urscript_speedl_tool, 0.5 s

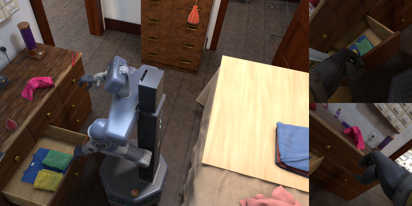R -453 1307 1290, -41 91 9, -88 -42 20, 29, tips 15 25 124, 21 69 125, 4 69 125, -13 69 122, -28 71 110. L -415 1518 868, 1 100 0, 96 -1 -30, 11, tips 15 -34 123, 21 -60 125, 4 -62 125, -12 -60 121, -28 -62 110. Base. Camera 1749, 3 75 66, 100 -4 0

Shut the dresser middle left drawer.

speedl(in_tool([0.000, 0.000, 0.000, 0.00, 0.00, 0.00]), a=5) # right
rq_move(179) # right
set_thumb([0.000, 0.000, 0.000]) # right
set_index([0.000, 0.000, 0.000]) # right
set_middle([0.000, 0.000, 0.000]) # right
set_ring([0.000, 0.000, 0.000]) # right
set_little([0.000, 0.000, 0.000]) # right
speedl(in_tool([-0.001, 0.028, 0.122, 0.17, -0.01, 0.00]), a=5) # left
rq_move(250) # left
set_thumb([0.000, -0.011, -0.001]) # left
set_index([0.000, 0.010, 0.000]) # left
set_middle([0.000, 0.008, 0.000]) # left
set_ring([0.000, 0.005, 0.000]) # left
set_little([0.000, 0.003, 0.000]) # left
set_base([0.000, 0.000, 0.000])
